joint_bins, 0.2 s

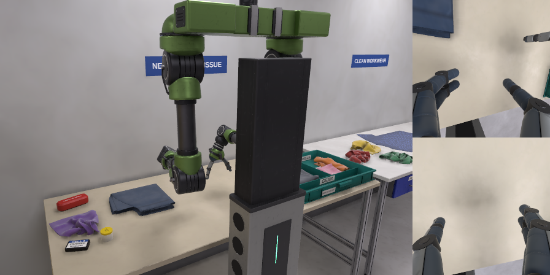R joints 2 5 88 32 -92 88, 509 -199 146, 4 -14 -99, 0 -99 14, 126, tips 0 -75 146, 12 74 146, -12 74 147. L joints -11 -13 104 59 -74 88, 409 24 172, 18 -34 -92, -3 -94 34, 78, tips 0 48 146, 12 -47 147, -12 -47 147. Torso joints 841. Base. Camera -824 665 815, 83 -49 -28, -51 -86 0

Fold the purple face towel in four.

128 128 127 128 128 128 255 128 128 128 128 128 128 128 128 128 128 128 127 128 128 128 158 128 128 128 128 128 128 128 128 128 128 129 172 128
